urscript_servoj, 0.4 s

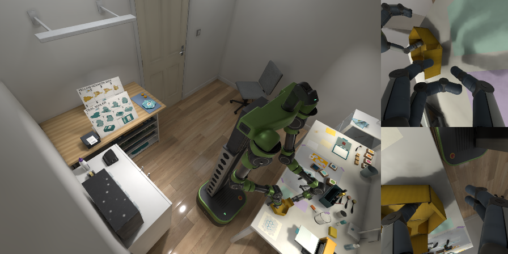R joints -44 -8 89 -18 -54 -114, 341 51 790, -16 29 -94, -97 15 21, 79, tips 0 -49 146, 12 48 147, -12 48 146. L joints 11 13 64 5 -81 -125, 474 200 809, -28 -67 -69, 27 63 -73, 8, tips 0 20 145, 12 -29 147, -12 20 110. Torso joints 743. Base. Camera 182 -910 2278, -44 48 -76, 65 75 10
servoj([-0.7604, -0.1470, 1.5527, -0.3111, -0.9457, -1.9848]) # right
rq_move(94) # right
set_thumb([0.000, -0.049, 0.146]) # right
set_index([0.012, 0.048, 0.147]) # right
set_middle([-0.012, 0.048, 0.146]) # right
servoj([0.1880, 0.2221, 1.1227, 0.0959, -1.4091, -2.1765]) # left
rq_move(239) # left
set_thumb([0.000, 0.020, 0.145]) # left
set_index([0.012, -0.029, 0.147]) # left
set_middle([-0.012, 0.020, 0.110]) # left
set_torso([0.743])
set_base([0.000, 0.000, 0.0000])

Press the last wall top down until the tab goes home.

servoj([-0.7516, -0.1390, 1.5322, -0.2838, -0.9454, -2.0031]) # right
rq_move(95) # right
set_middle([-0.012, 0.048, 0.147]) # right
servoj([0.0984, 0.1542, 1.2001, 0.1215, -1.4245, -2.0898]) # left
set_thumb([0.000, 0.021, 0.145]) # left
set_base([0.000, 0.000, 0.0002])
